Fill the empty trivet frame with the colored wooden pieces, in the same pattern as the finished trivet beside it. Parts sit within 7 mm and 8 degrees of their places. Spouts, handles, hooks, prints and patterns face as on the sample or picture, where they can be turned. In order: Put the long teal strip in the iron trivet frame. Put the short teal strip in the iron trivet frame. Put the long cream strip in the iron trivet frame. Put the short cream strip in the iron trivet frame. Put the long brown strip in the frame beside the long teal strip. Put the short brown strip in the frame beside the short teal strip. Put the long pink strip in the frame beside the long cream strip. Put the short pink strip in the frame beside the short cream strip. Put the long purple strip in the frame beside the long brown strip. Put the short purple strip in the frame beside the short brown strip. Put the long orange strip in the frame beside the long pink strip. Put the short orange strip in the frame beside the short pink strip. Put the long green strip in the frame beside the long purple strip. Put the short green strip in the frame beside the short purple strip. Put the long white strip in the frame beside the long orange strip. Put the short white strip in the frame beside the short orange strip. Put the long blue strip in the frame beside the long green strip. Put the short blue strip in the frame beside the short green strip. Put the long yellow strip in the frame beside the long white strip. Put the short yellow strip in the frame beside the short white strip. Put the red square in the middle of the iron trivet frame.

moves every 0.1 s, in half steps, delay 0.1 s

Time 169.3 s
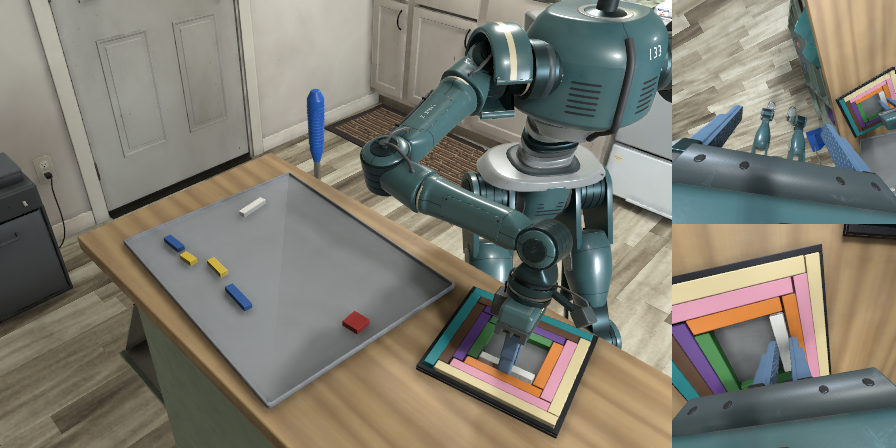C536 R566688403488598483446479418016e522634468 L666615425499600500401500484110e713571482

R499500499500502500510
R499500499500500500508
hold
hold
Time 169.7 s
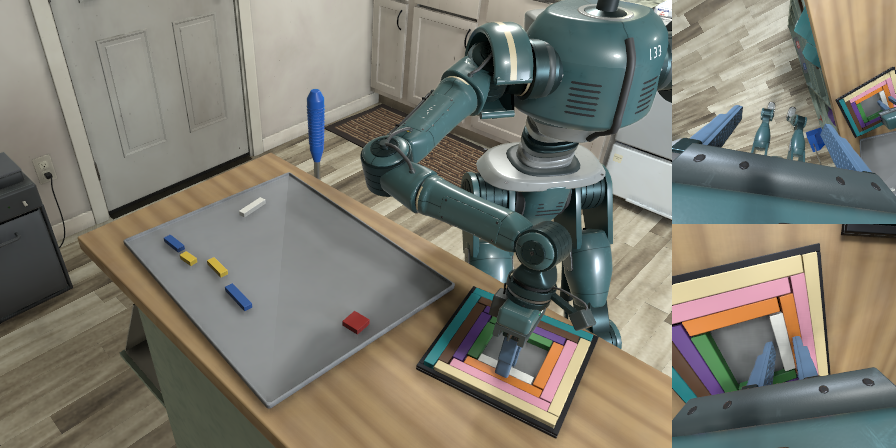C536 R566688403488598483446479419024e522634468 L666615425499600500401500484110e713571482

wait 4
R501500501
hold
hold
hold
R500490500
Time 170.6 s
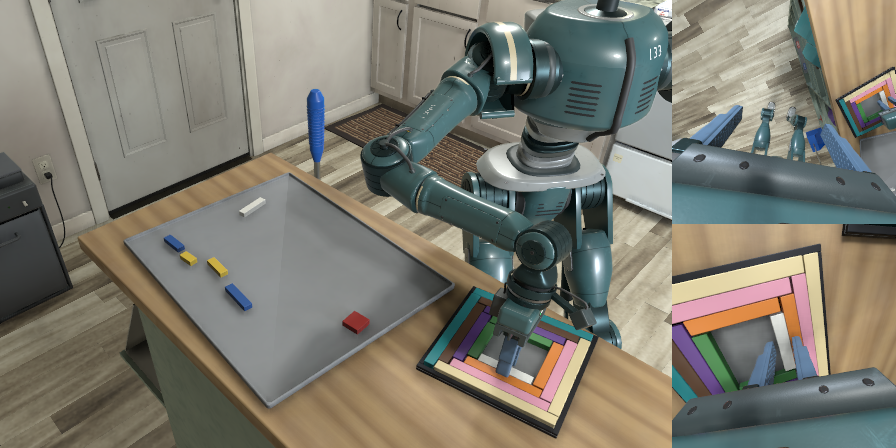C536 R566688403488598483446479418024e522634468 L666615425499600500401500484110e713571482

R497478503500502500506
R481468517499508499500
R463468536499516499500
R442470555497522497500
